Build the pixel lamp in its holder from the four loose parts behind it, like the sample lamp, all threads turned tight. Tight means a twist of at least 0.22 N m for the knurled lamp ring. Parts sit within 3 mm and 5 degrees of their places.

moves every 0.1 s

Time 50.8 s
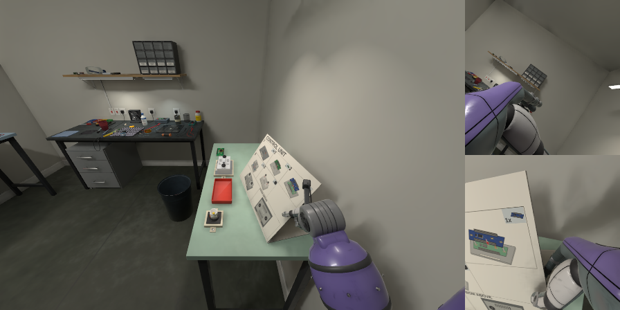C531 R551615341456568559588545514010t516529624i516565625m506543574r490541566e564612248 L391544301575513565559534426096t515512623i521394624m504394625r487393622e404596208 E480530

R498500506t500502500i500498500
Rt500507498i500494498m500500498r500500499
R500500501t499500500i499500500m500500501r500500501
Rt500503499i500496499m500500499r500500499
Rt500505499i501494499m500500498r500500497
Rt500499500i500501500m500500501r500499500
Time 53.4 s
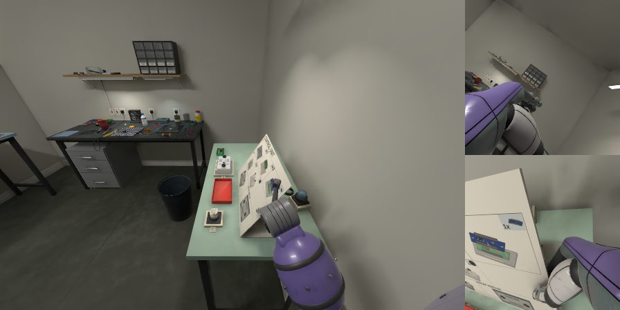C531 R526615345455558568582557506000t515536625i517548625m506543567r490541559e557612256 L391544301575513565559534426096t515512623i521394624m504394625r487393622e404596208 E480530

R494500501
R497500500m500501498r500501499
hold
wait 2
Rt501509497i501492497
R500499499t500501500i500501500
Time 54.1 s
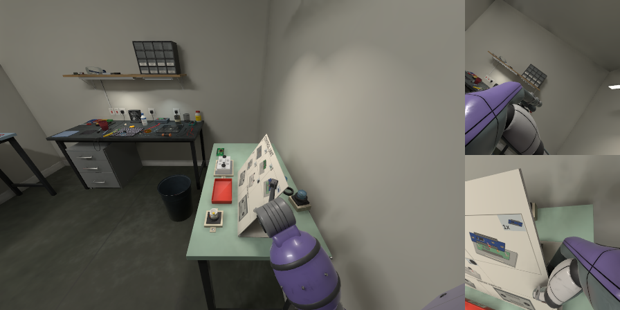C531 R525615346454557568581558506000t515536624i517549625m506544564r490542557e556612256 L391544301575513565559534426096t515512623i521394624m504394625r487393622e404596208 E480530

R500499496t500499500
R500500492t500498500i500501500
R500500486t500498500
R499500482t500497500i500502501
R497499480t500492500i498512500m500499504r500499503
